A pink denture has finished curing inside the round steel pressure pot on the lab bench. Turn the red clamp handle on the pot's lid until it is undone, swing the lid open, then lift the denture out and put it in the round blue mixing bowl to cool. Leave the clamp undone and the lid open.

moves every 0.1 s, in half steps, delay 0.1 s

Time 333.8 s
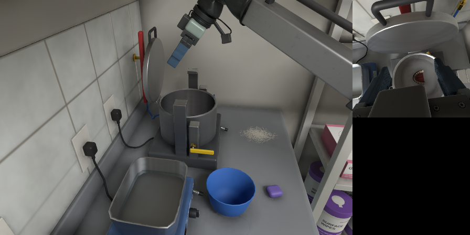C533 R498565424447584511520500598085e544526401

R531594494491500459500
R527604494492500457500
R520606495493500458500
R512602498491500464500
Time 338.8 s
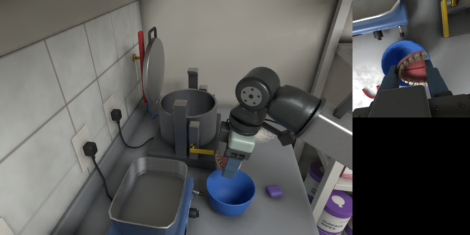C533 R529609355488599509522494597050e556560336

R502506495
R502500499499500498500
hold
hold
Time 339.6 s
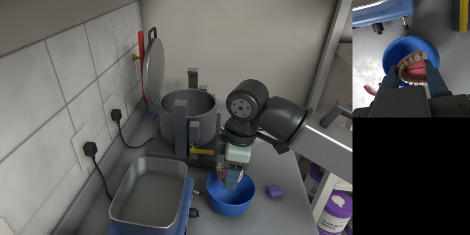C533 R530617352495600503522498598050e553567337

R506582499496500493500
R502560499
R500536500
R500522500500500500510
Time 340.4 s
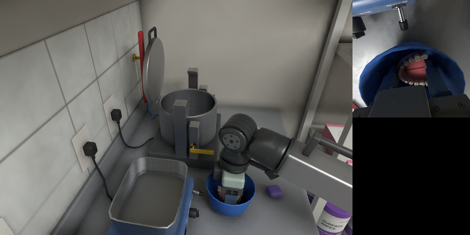C533 R531636352500600500522500598050e552583338

hold
hold
hold
hold
hold
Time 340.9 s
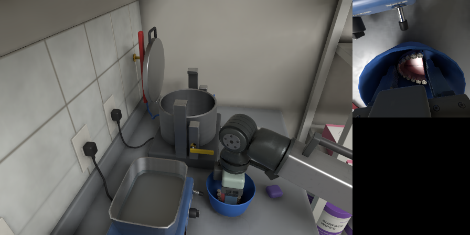C533 R532636352500600500522500598055e552584338

R500474500502500503500
R498446501503500505500
R500420500508500510500
R500408500511500515500
R505412497514500522500
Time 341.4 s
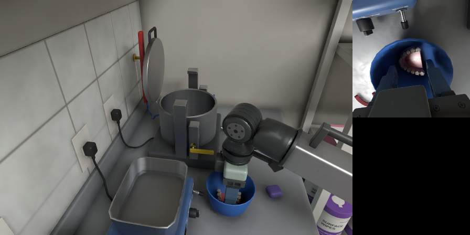C533 R531627352496600503522498598055e553575337

R505428497517500527539
R508442493521500529500
R508450493521500529500
R510452492521500529500
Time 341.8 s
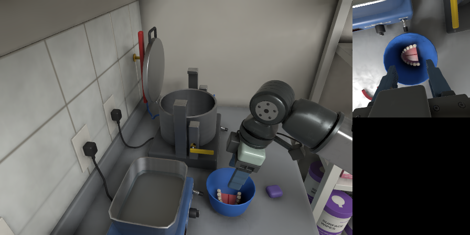C533 R532611351479597514523491597055e564563330

R509454495521500529500
R509458495519500526500
R507466496514500522500
R505472497512500518500
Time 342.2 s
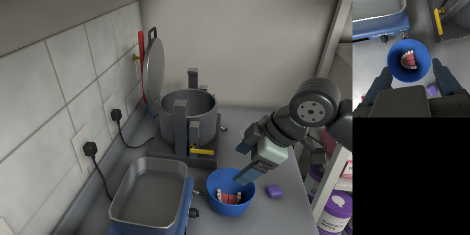C533 R534601350460587528526482595082e577560321

R503480498510500513500
R501490497
hold
R500500500
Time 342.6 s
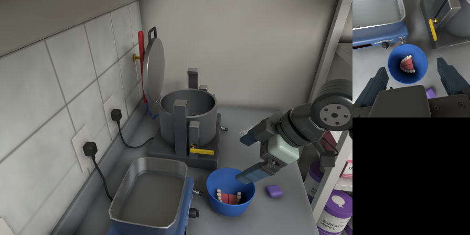C533 R535596349452581533528478594094e582560317

hold
hold
hold
hold
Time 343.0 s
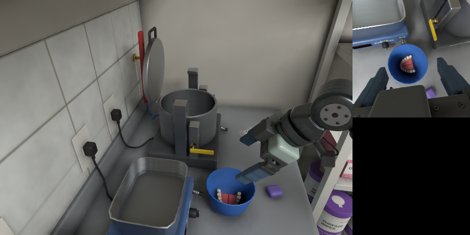C533 R535596349452581533528478594094e582560317

hold
hold
hold
hold
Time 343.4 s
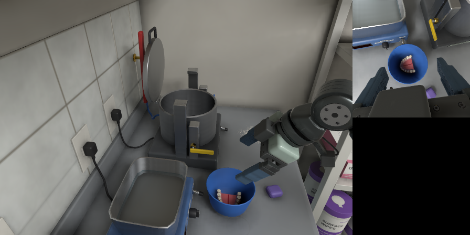C533 R535596349452581533528478594094e582560317

done
